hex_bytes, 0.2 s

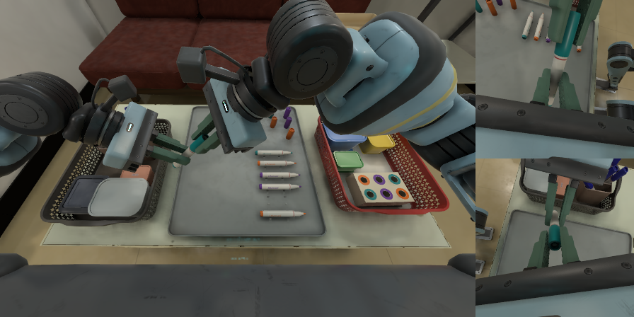R -69 243 176, -65 76 0, -33 -28 90, 18. L -114 289 175, 74 67 1, 2 0 -100, 15. Base. Head 0 60. Camera 468, 0 87 50, 100 0 0

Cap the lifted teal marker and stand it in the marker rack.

800800800800800800FFF800800800800800800BA9800800800800800
